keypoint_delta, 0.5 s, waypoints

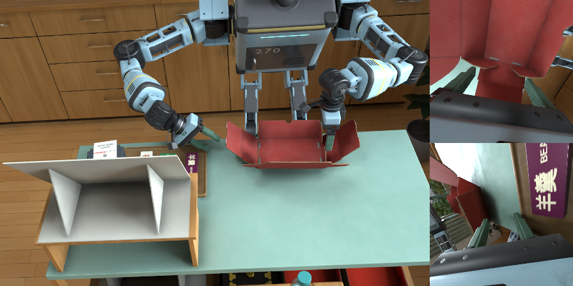R -81 1131 1097, 76 65 -4, -64 76 2, 52. L 295 1083 1068, 0 100 -1, 5 1 100, 106. Base. Camera 1184, -4 72 70, 100 6 0

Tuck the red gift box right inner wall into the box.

R536496496 L498513504499502499499499499 B500500500
